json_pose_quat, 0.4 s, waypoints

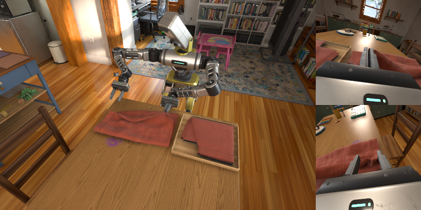R 519 -326 131, 91 0 -42, 0 -100 0, 51. L 499 21 113, 100 1 7, 1 -100 1, 4. Base. Camera 1262 227 840, -71 -24 -66, -32 95 0
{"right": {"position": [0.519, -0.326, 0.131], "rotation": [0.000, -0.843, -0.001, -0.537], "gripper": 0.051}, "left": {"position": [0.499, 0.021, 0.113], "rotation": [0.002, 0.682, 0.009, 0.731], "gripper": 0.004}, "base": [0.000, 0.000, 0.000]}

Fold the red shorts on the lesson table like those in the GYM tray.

{"right": {"position": [0.518, -0.326, 0.132]}, "left": {"position": [0.478, 0.022, 0.094], "rotation": [-0.002, 0.760, 0.006, 0.650], "gripper": 0.000}}
